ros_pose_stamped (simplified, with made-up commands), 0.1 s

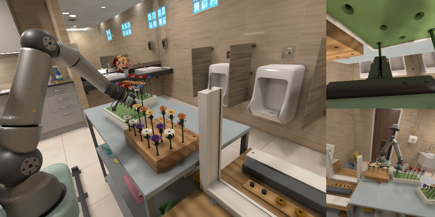R 588 233 243, 72 -19 -67, 26 97 0, 5. Base. Camera 195 -581 566, 52 78 -35, 81 -58 -10
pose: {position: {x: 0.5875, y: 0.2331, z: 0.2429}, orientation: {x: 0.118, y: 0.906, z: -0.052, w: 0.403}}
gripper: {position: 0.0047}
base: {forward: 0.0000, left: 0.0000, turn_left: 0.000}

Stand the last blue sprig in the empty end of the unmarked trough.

pose: {position: {x: 0.5886, y: 0.2330, z: 0.2291}, orientation: {x: 0.118, y: 0.905, z: -0.051, w: 0.405}}
gripper: {position: 0.0000}
base: {forward: 0.0000, left: -0.0001, turn_left: 0.000}
